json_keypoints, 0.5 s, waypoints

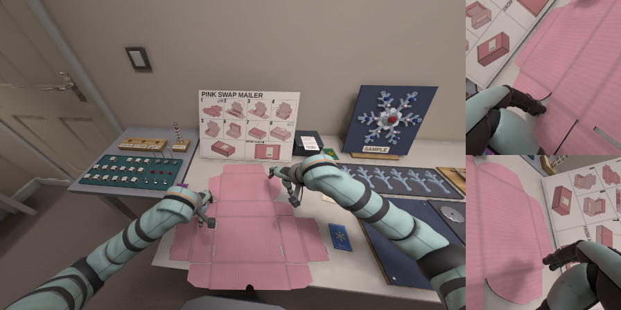R 509 -119 66, 11 -15 -98, 76 65 -2, 81, tips 13 -11 103, 18 88 105, 3 90 106. L 413 136 17, -10 1 -99, -99 11 11, 81, tips 13 10 103, 17 -81 106, 3 -90 105. Base. Camera 179 9 534, 70 8 -71, 10 -99 -2
{"right": {"points": [496.0, -101.0, 184.3, 470.8, -151.9, 67.2, 547.1, -86.3, 65.5], "thumb": [12.8, -11.0, 103.1], "index": [17.8, 87.8, 104.7], "middle": [3.2, 90.0, 105.6]}, "left": {"points": [425.1, 134.1, 136.3, 362.9, 141.2, 22.2, 462.3, 129.9, 11.6], "thumb": [12.9, 10.3, 103.0], "index": [17.3, -80.8, 106.1], "middle": [3.4, -89.5, 104.8]}, "base": [0.0, 0.0, 0.000]}

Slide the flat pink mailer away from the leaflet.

{"right": {"points": [450.4, -170.4, 190.9, 381.3, -187.3, 82.0, 478.4, -168.3, 63.9], "thumb": [12.9, -11.0, 103.2], "index": [18.0, 89.4, 103.8], "middle": [3.2, 89.9, 105.6]}, "left": {"points": [425.6, 134.0, 132.7, 362.3, 141.4, 19.5, 460.7, 130.0, 7.6], "thumb": [13.1, 9.9, 102.7], "index": [18.3, -74.8, 107.1], "middle": [3.4, -89.4, 104.9]}, "base": [0.1, -0.1, 0.000]}
